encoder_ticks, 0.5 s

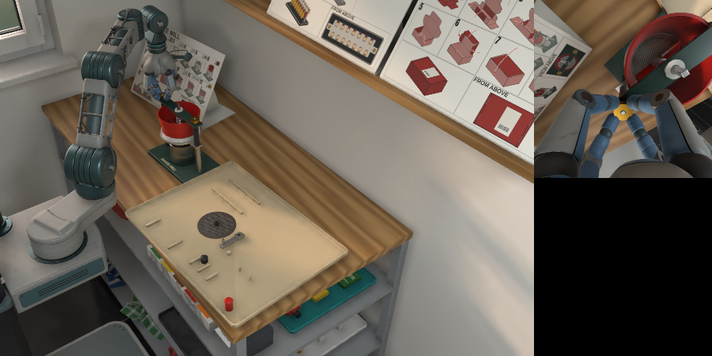R joints -22 -19 30 60 40 90 173, 572 308 229, 1 0 -100, -99 -14 -1, 23, tips 0 -20 157, 21 0 157, 0 21 157, -21 0 158. Torso joints 594. Base. Camera -183 -1283 1263, 47 62 -63, 80 -60 1
1799,1831,2388,2732,2507,3068,4013,23,0,-20,157,21,0,157,0,21,157,-21,0,158,594,0,0,2048

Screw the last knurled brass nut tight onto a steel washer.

1821,1802,2395,2721,2514,3072,3679,32,0,-26,157,26,0,157,0,25,157,-27,0,158,594,0,0,2048
